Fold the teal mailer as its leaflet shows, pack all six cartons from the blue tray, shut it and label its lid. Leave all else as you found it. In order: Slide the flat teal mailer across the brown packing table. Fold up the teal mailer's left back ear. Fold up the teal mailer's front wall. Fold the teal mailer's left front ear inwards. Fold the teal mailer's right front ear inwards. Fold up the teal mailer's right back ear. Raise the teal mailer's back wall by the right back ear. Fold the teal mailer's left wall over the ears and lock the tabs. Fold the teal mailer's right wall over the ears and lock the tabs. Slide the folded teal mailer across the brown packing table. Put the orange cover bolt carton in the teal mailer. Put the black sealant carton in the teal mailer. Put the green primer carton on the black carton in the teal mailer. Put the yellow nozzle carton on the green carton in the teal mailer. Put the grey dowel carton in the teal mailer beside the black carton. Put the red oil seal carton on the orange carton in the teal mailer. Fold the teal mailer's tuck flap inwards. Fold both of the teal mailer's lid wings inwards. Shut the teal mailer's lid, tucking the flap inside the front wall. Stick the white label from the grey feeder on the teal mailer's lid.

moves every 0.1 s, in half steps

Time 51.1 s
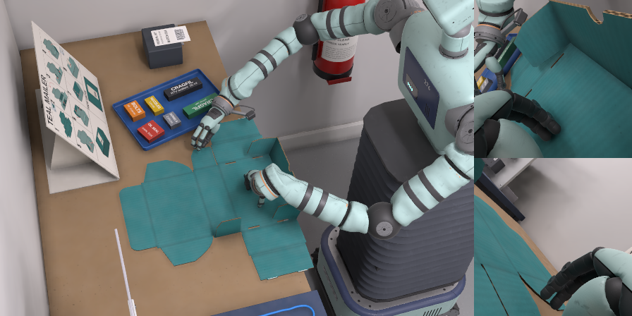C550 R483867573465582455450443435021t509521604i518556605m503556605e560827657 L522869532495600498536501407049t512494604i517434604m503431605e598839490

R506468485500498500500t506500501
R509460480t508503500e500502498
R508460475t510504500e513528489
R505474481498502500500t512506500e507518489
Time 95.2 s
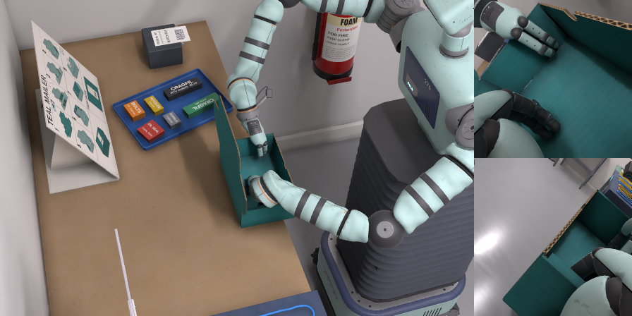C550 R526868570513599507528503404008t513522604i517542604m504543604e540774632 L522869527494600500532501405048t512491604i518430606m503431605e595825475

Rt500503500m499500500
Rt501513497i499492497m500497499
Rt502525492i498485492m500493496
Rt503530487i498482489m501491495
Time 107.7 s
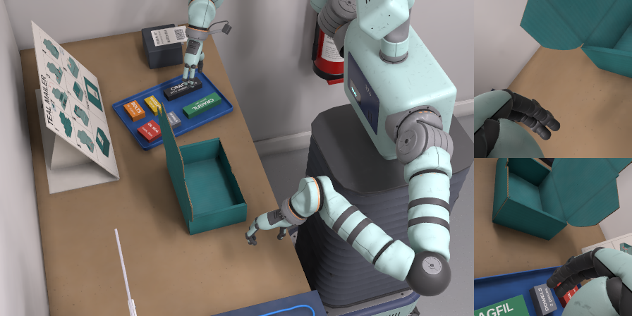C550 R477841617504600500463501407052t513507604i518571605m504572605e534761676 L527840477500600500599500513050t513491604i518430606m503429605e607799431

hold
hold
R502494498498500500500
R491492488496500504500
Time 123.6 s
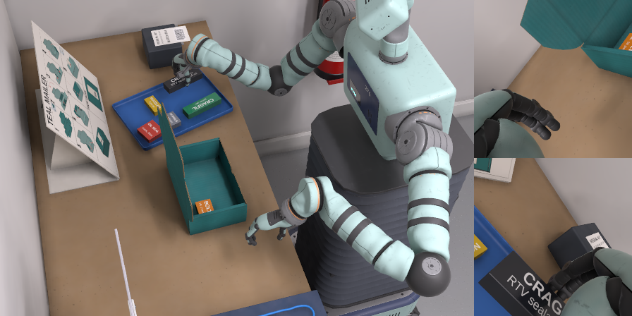C550 R467852625500600500438500579029t513517605i518559605m503559605e540851626 L527840477500600500599500513050t513491604i518430606m503429605e607799431

R516474413500466500500e499502472
R520482409500462500500
R522484409500462500500
R522482409498462500500
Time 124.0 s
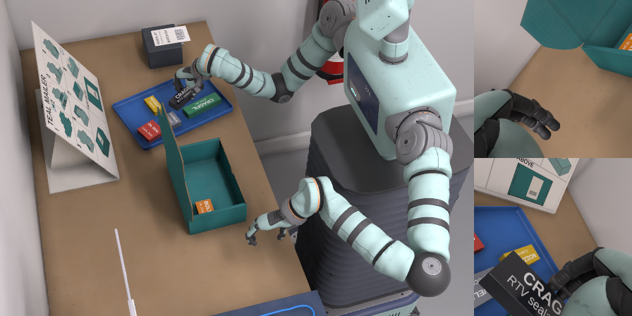C550 R471848605500600501419499558029t513517605i518559605m503559605e541852620 L527840477500600500599500513050t513491604i518430606m503429605e607799431

R522480411498462500500e499498470
R522480413498462500500e495496472
R522482413498462498500e493494470
R520484413500462498500e491492472
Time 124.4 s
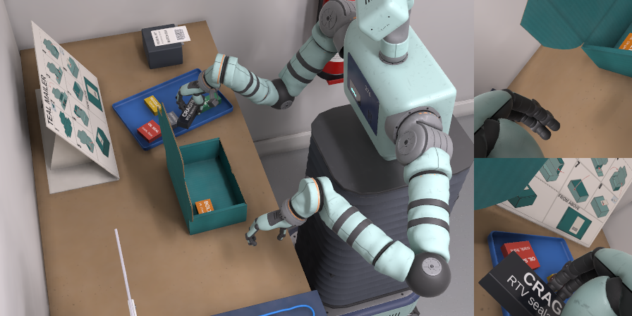C550 R476845586500600501405500533029t513517605i518559605m503559605e540852613 L527840477500600500599500513050t513491604i518430606m503429605e607799431

R520484413500462500500e487490477
R518486413498462500500e485488481
R516488413498464500500e479484483
R514492411498462498500e473480489
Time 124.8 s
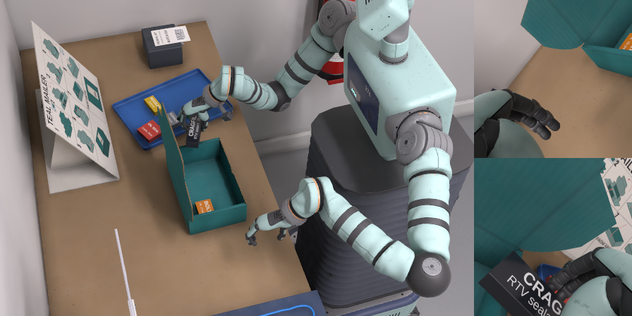C550 R479842566499600501400499505029t513517605i518559605m503559605e537849608 L527840477500600500599500513050t513491604i518430606m503429605e607799431

R510496409498462498500e458472504
R506500410498462500500e447462514
R502510414498464500500e452462510
R499526426496468498500e470476503
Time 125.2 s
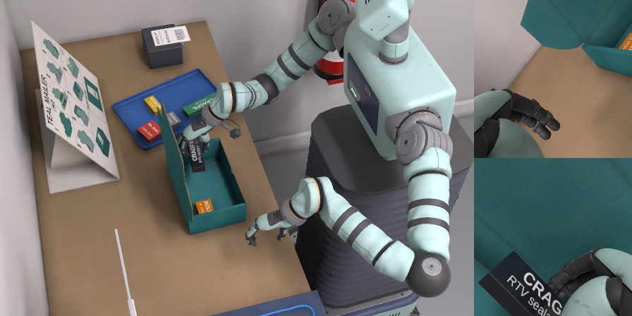C550 R480845546500600501403500477029t513517605i518559605m503559605e528842608 L527840477500600500599500513050t513491604i518430606m503429605e607799431

R497542444496476500500e486490503
R499556470498486500500
R500566492
R500568504
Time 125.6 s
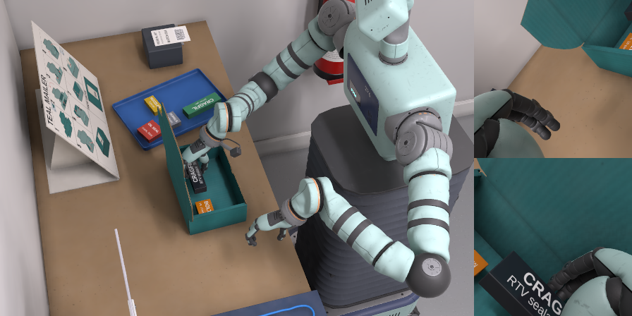C550 R480858540500600501405500468029t513517605i518558605m503559605e527842610 L527840477500600500599500513050t513491604i518430606m503429605e607799431

R500564504
R500548504
R502530504
R502514504
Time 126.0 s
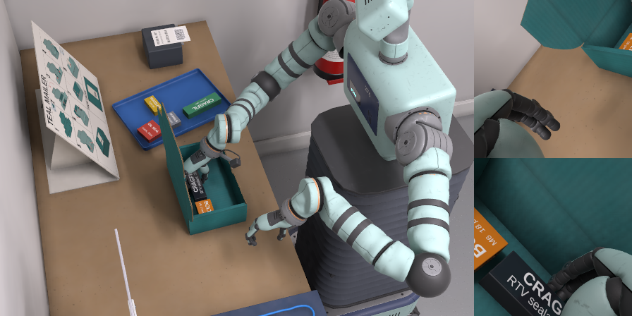C550 R480868540500600501405500469029t513517605i518558605m503559605e530845613 L527840477500600500599500513050t513491604i518430606m503429605e607799431

Rt501514497i500492498m500495499
Rt500505499i500497499m500498499
Rt500499500i500501500m500501500
Rt500499500i500501500m500501500
Rt500498500i500502500m500502500
Rt500498500i500502500m500503500
Rt500495500i500506500m500506500
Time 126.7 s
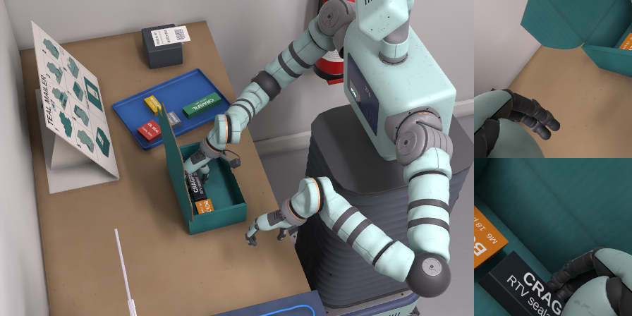C550 R480868540500600500405500469034t512514605i518561605m503562605e530845614 L527840477500600500599500513050t513491604i518430606m503429605e607799431

Rt500497500
Rt500499500m500503500
hold
hold
hold
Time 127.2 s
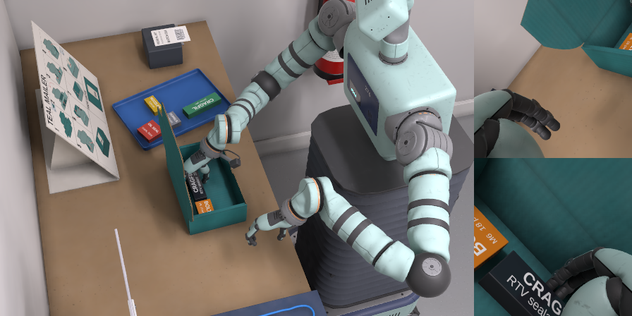C550 R480868540500600500405500469042t512512605i518566605m503566605e530845614 L527840477500600500599500513050t513491604i518430606m503429605e607799431

R502464502
R502430502e485484485
R502410502
R502402508500502500500t500498500i500502500m500502500
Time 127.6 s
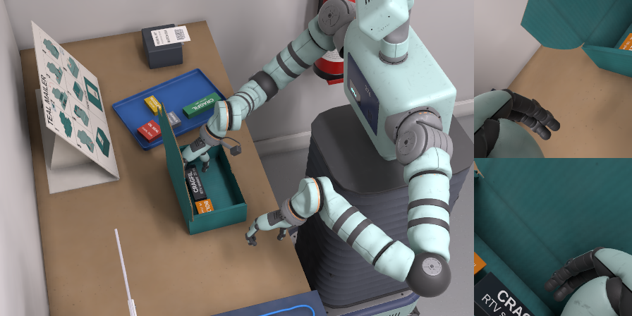C550 R480853540500600500405500469042t512512605i518566605m503566605e528842611 L527840477500600500599500513050t513491604i518430606m503429605e607799431

R512422536500514500500t500495500i500505500m500505500e501498480
R519452565500526500500e508510508
R522478581500534500500e523524517
R520494587502536500500e546538502
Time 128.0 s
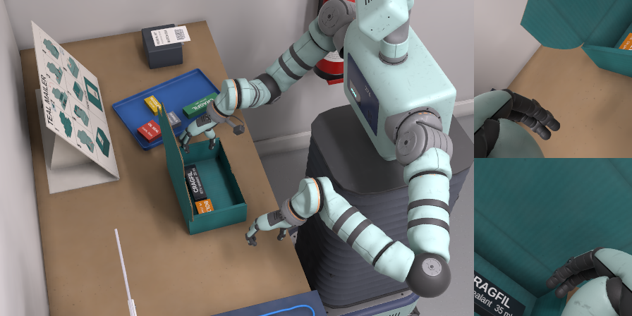C550 R484844554500600499401499488051t512508605i518571605m503571605e530845611 L527840477500600500599500513050t513491604i518430606m503429605e607799431

R514504585502538500500e556540491
R510508582502538500500e552532494
R506508578502538500500e542524496
R502510578502538500500e534518498
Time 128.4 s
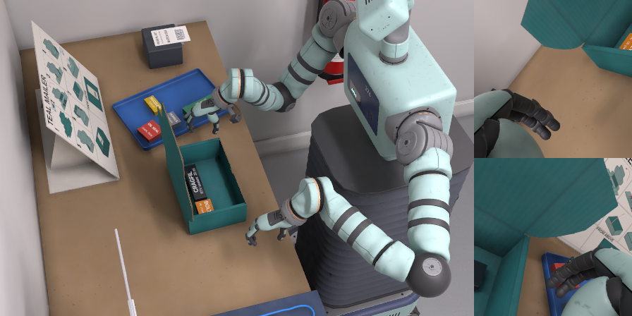C550 R485846571499600499401500516051t512507605i518571605m503571605e541852610 L527840477500600500599500513050t513491604i518430606m503429605e607799431

R499512576502538498500e528514501
R495512574502540498500
R493512572502538500500
R493514572502538500500
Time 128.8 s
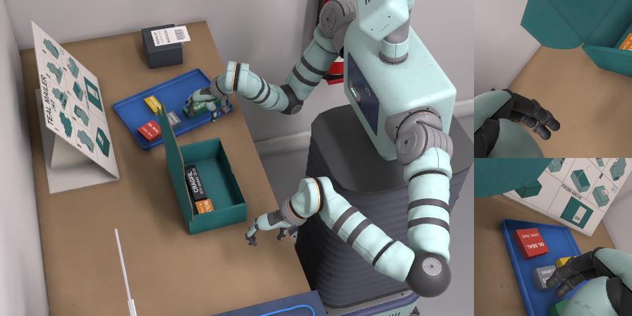C550 R484848587500600499410500543051t512507605i518571605m503571605e547855610 L527840477500600500599500513050t513491604i518430606m503429605e607799431

R493514574502538500500
R493514574502538500500
R493512574502538500500
R495512576502538500500
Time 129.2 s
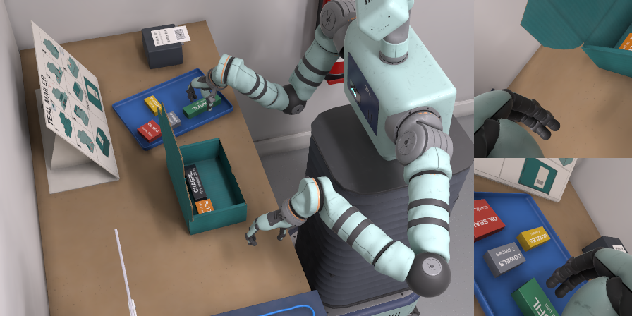C550 R482851603500600500426501567051t512507605i518571605m503571605e549856612 L527840477500600500599500513050t513491604i518430606m503429605e607799431

R498514578502538500500
R499512574502534500500
R500506546502522502500
R501500516
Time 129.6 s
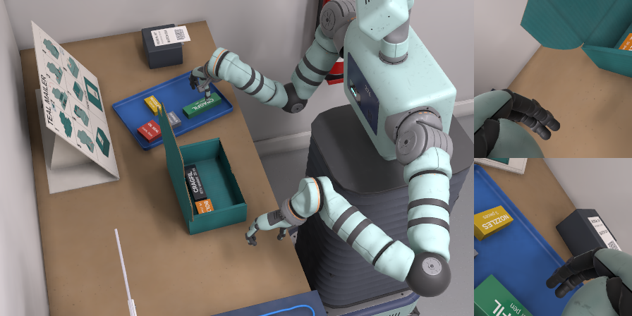C550 R481854615500600500441500581051t512507605i518571605m503571605e550857614 L527840477500600500599500513050t513491604i518430606m503429605e607799431

R502498504500502500500
hold
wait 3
R500498502
hold
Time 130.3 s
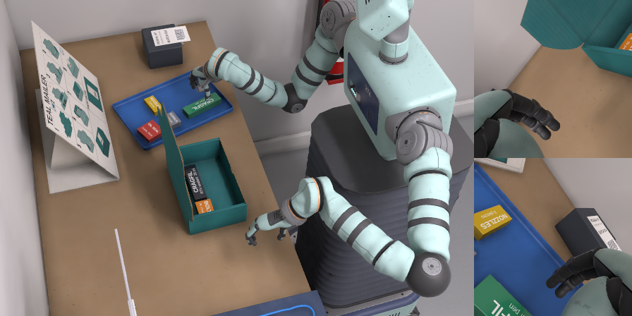C550 R481854615500600500441500581051t512507605i518571605m503571605e550857614 L527840477500600500599500513050t513491604i518430606m503429605e607799431

R500498500
hold
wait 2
R502522504500498500500
R504544506
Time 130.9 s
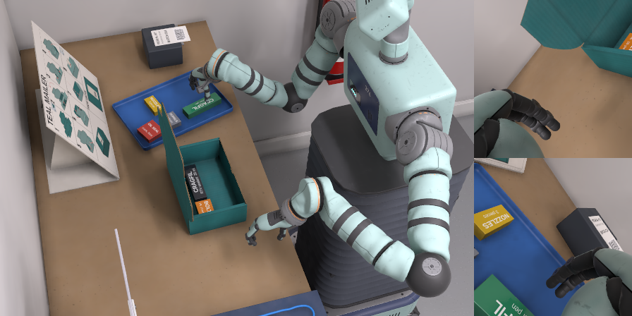C550 R481856615500600500441500580051t512507605i518571605m503571605e551857616 L527840477500600500599500513050t513491604i518430606m503429605e607799431

R504546506
R504538504
R502532502
R502526500
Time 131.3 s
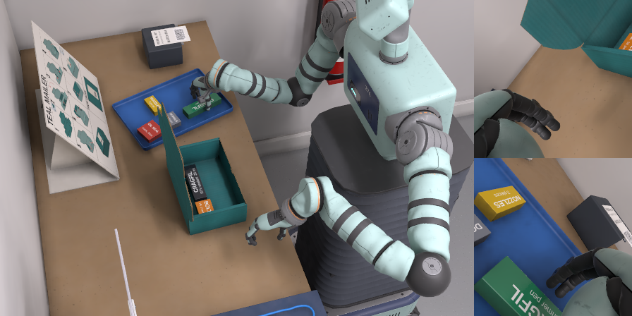C550 R482865615500600500440500580051t512507605i518571605m503571605e555859623 L527840477500600500599500513050t513491604i518430606m503429605e607799431

R502514500
hold
hold
Rt500503500i500497500m500497500
Rt500505500i500495500m500495500
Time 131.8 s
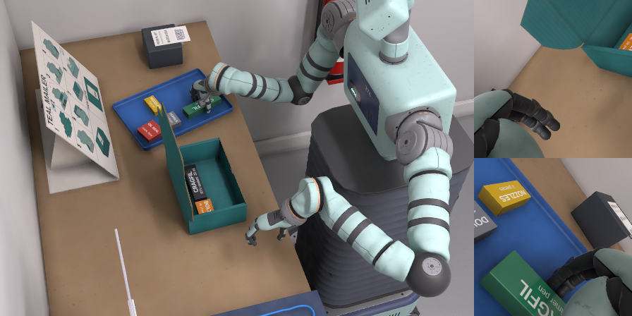C550 R482868615500600500440500580048t512509605i518570605m503570605e556859624 L527840477500600500599500513050t513491604i518430606m503429605e607799431

Ri500495500m500495500
Rt500504500i500495500m500495500
R502498502t500504500i500495500m500495500
Rt500504500i500495500m500494500
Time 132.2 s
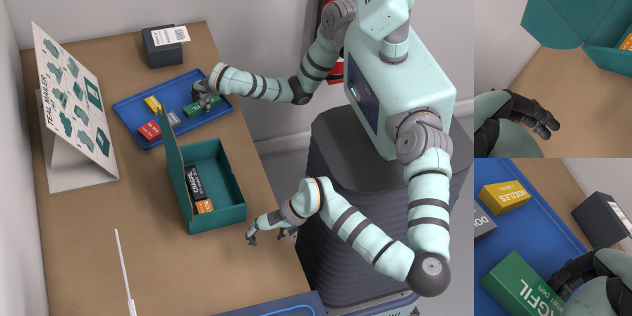C550 R482868615500600500440500580037t512514605i518563605m503563605e556859624 L527840477500600500599500513050t513491604i518430606m503429605e607799431

Rt500504500i500495500m500494500
Rt500504500i500495500m500494500
Rt500501500i500495500m500497500
Rt500502500i500499500
Rt501509499i500496499m500497499
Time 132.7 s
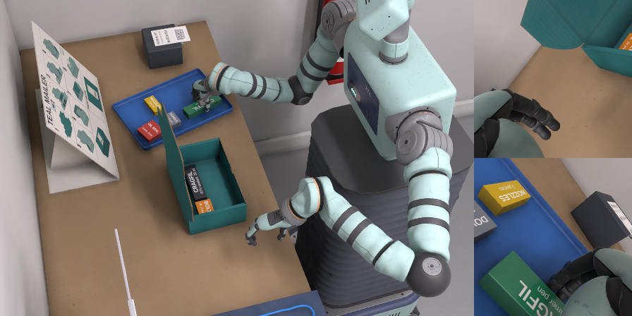C550 R482868615500600500440500580030t513516605i518559605m503559606e556859624 L527840477500600500599500513050t513491604i518430606m503429605e607799431

Rt501515497i499493498m501496498
Rt501519495i499490497m501494497
Rt501517496
Rt501518496i500489497m500492498
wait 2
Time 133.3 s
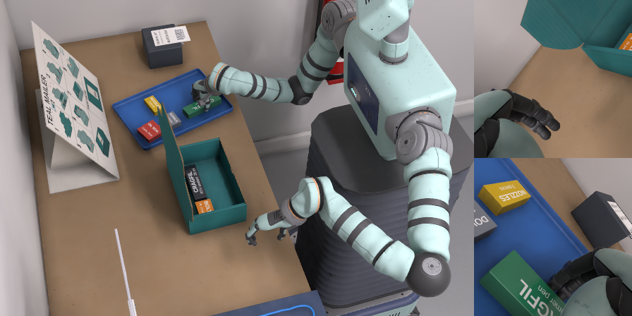C550 R482868615500600500440500580029t513517605i518558605m503559605e556859624 L527840477500600500599500513050t513491604i518430606m503429605e607799431

R500466502
R500434498500498500500e476492459
R501422482500490500500e470488447
R500424464500482500500e471486435
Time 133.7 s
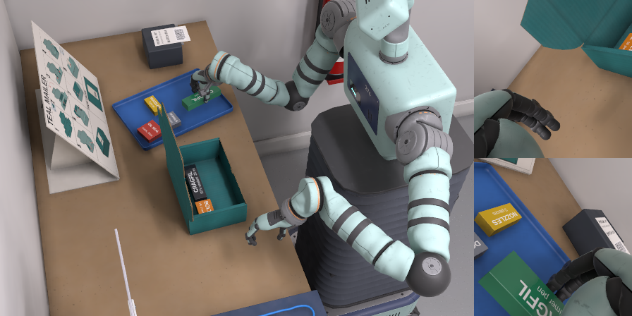C550 R482854613500600500436500577028t513517605i518558605m503558606e552857617 L527840477500600500599500513050t513491604i518430606m503429605e607799431

R500444446502474500500e479488443
R499466432502466500500
R499476426500464500500
R501478424498464500500
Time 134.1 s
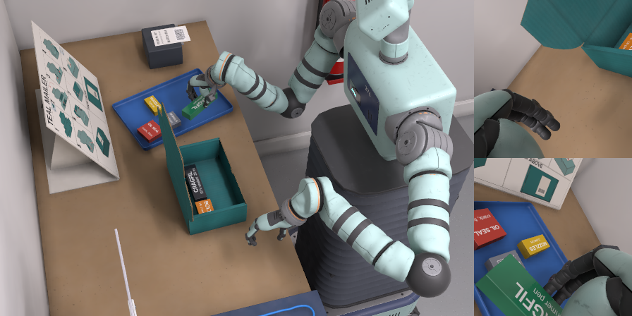C550 R481847597500600501419500559028t513517605i518558605m503558606e548855607 L527840477500600500599500513050t513491604i518430606m503429605e607799431

R503478426498462500500
R505478426500462500500e485490487
R505482426500464500500e481488489
R503484426498464500500e481488489
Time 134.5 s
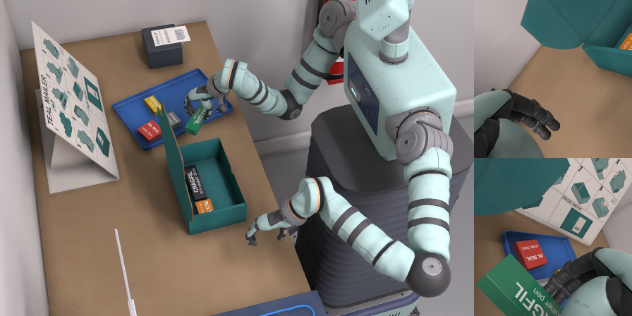C550 R482843580500600501406499534028t513517605i518558605m503558606e546853603 L527840477500600500599500513050t513491604i518430606m503429605e607799431

R503486424498462500500e480488491
R503488424498462500500e474486497
R503490426498464500500e466482508
R501494426498464498500e462480512
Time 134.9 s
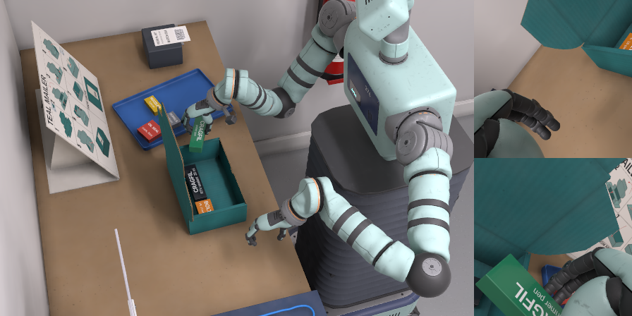C550 R482841563499600501400499506028t513517605i518558605m503558606e540850602 L527840477500600500599500513050t513491604i518430606m503429605e607799431

R499500426498462498500
R497504424498462500500e449470526
R495508424496462500500e439462533
R493518430496464500500e447464526
